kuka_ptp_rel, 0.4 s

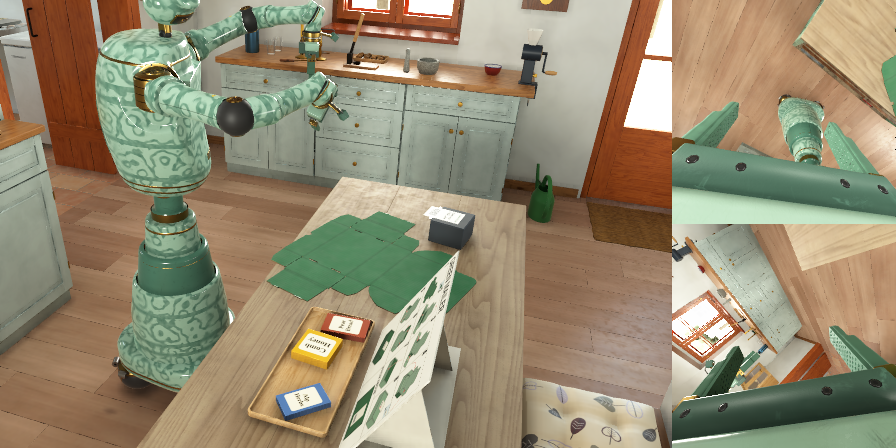R joints 93 48 -85 96 139 -54 82, 526 -86 366, 17 82 -54, -46 -43 -78, 110. L joints 116 45 -98 88 148 -123 85, 497 271 391, -1 1 -100, 0 -100 -1, 110. Torso joints 403. Base. Camera 388 -1813 893, 10 88 -47, 100 -9 4

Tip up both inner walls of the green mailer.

R: PTP_REL {A1 8.78, A2 -0.98, A3 -4.64, A4 -3.23, A5 3.24, A6 -25.18, A7 0.82}
